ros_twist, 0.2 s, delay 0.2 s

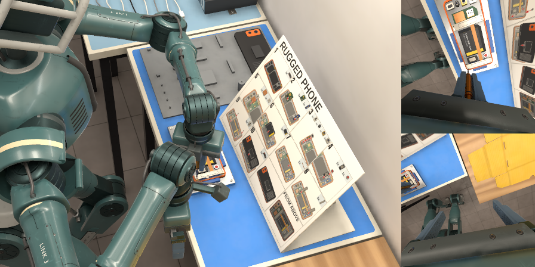R 300 -328 253, 0 0 -100, 0 -100 0, 110. L 385 -76 84, 0 0 -100, 93 -38 0, 12. Base. Camera 233 -949 1360, 11 60 -79, 99 -14 2

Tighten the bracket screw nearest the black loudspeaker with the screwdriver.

right_twist: {linear: {x: 0.000, y: 0.000, z: 0.000}, angular: {x: 0.00, y: 0.00, z: 0.00}}
right_gripper: {position: 0.110}
left_twist: {linear: {x: -0.001, y: -0.001, z: -0.010}, angular: {x: 0.01, y: -0.03, z: -1.02}}
left_gripper: {position: 0.000}
cmd_vel: {linear: {x: 0.000, y: 0.000}, angular: {z: 0.00}}
